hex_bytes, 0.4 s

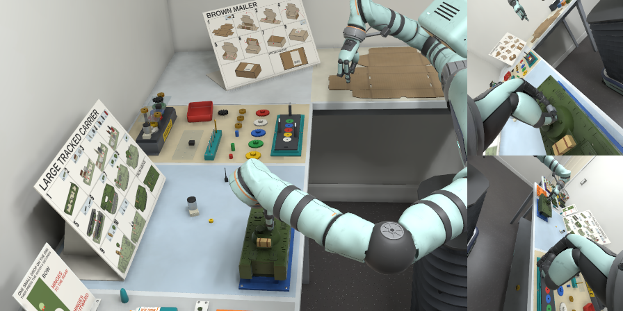R 272 716 1564, 0 100 0, -65 0 -76, 0, tips 18 37 68, 15 40 104, 5 36 62. L 14 808 1038, 3 100 0, -14 1 -99, 9, tips 13 -24 105, 13 -55 106, 6 -36 61. Base. Camera 919, -4 52 85, 100 9 0

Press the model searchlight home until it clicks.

800800800800800800FFF80080080080080080080080080080580278A800800800E2C8008008008008008008007F380E800800800
